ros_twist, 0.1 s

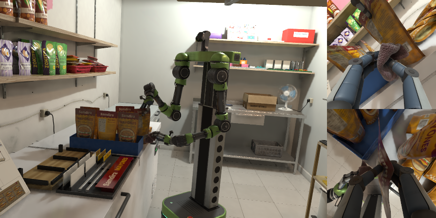R 468 -177 1081, 43 1 -90, 3 -100 0, 0, tips 0 -5 146, 12 8 149, -12 8 149. L 427 -53 939, 60 -77 21, -43 -53 -73, 0, tips 0 11 145, 12 -6 147, -12 -6 147. Base. Camera 1457 1576 1477, -55 -82 -17, -83 55 6

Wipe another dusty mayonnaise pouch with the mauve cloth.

right_twist: {linear: {x: 0.000, y: 0.000, z: 0.000}, angular: {x: 0.00, y: 0.00, z: 0.00}}
right_gripper: {position: 0.000}
right_thumb: {thumb_x: 0.000, thumb_y: 0.000, thumb_z: 0.000}
right_index: {index_x: 0.000, index_y: 0.000, index_z: 0.000}
right_middle: {middle_x: 0.000, middle_y: 0.000, middle_z: 0.000}
left_twist: {linear: {x: 0.000, y: 0.000, z: 0.000}, angular: {x: 0.00, y: 0.00, z: 0.00}}
left_gripper: {position: 0.000}
left_thumb: {thumb_x: 0.000, thumb_y: 0.000, thumb_z: 0.000}
left_index: {index_x: 0.000, index_y: 0.000, index_z: 0.000}
left_middle: {middle_x: 0.000, middle_y: 0.000, middle_z: 0.000}
cmd_vel: {linear: {x: 0.000, y: 0.000}, angular: {z: 0.00}}
